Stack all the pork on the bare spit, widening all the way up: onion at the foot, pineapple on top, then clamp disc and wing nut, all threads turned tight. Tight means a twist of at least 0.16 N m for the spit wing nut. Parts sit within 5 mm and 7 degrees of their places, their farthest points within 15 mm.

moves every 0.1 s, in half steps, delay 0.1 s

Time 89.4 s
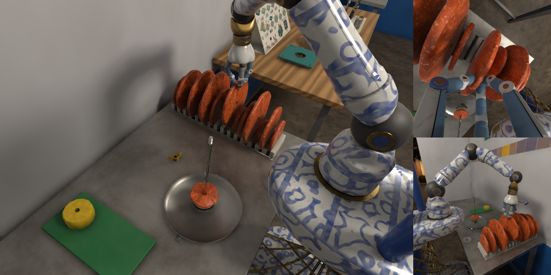C545 R543631454511599493585487449005t500477644i505499646m496499646e545531387

R486502507503500505500
R482502509503500507500
R484500511503500505500
R486500509t500518492
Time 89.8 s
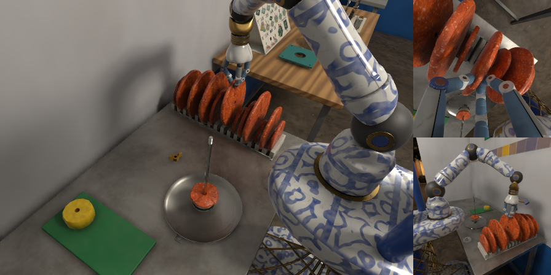C545 R540632456508600495585490448006t500477644i506499646m496499646e545531387

R493498505502500502500
hold
R504502499
R509504494
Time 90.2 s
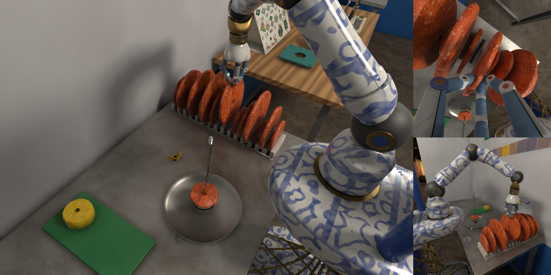C545 R538631457507600496585491448006t500477644i506499646m496499646e545532388

R514508491
R517512487
R521514486500500502500
R521516486
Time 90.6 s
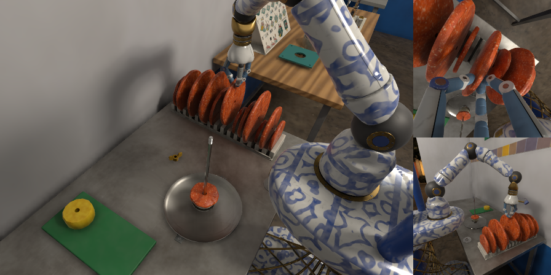C545 R541632455507600496585493448005t500478644i506499646m496499646e546530387

R517518487500500500500
R510518490
R505518493
hold
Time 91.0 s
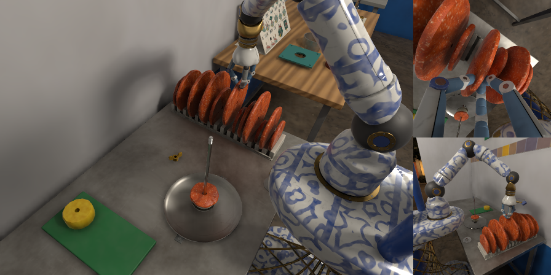C545 R545632453505600498585494448005t500478643i506500646m496499646e548527386

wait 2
R496510497
R496504497
R498492500
R500476500
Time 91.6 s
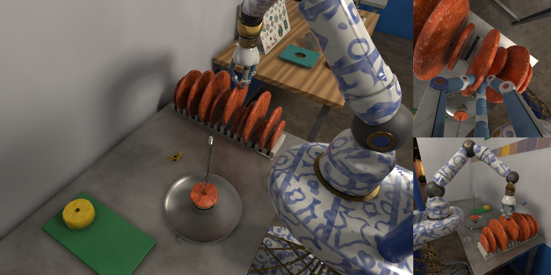C545 R545632453505600497585494448005t500478643i506500646m496499646e548527385

R500462500
R500456498
R500456498
R500460500
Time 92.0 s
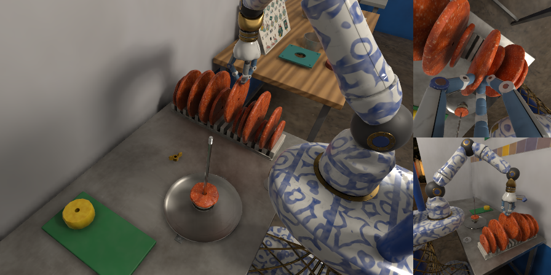C545 R545626452506600497585493448005t500478644i506499646m496499646e550525383

R500470500
R500480500
R500490500
hold
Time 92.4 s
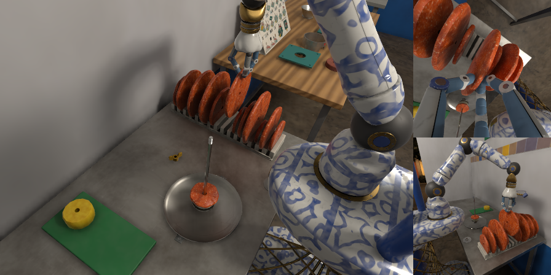C545 R545620452506600497585493448005t500478644i506499646m496499646e552522382

hold
hold
hold
R498504502500502500500
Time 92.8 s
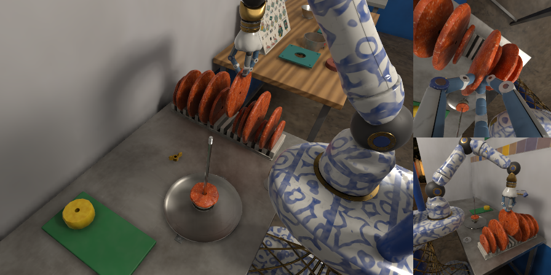C545 R545619453506600496585493448005t500478644i506499646m496499646e552522382

R495512503500504500500
R495526505500504500500
R495536503498504498500
R497538504497502495500
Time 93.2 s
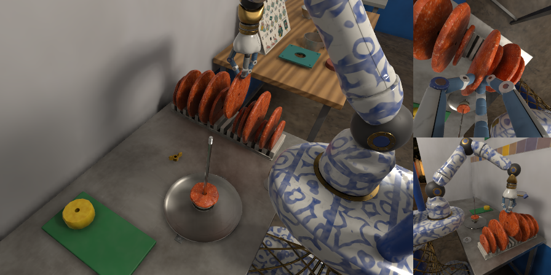C545 R544622453506600496584493447005t500478644i506499646m496499646e550524383

R498534502497500495500
R498526500
R498520500500500498500
R500512500
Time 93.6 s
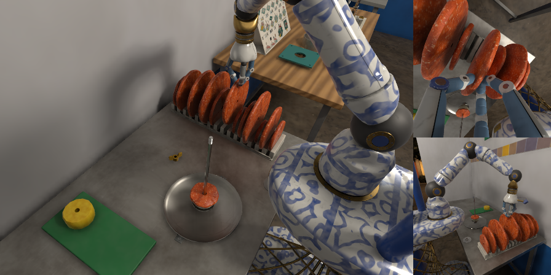C545 R543630454509599494584489446005t500478644i506499646m496499646e546529386

R500506500
hold
hold
R496504501
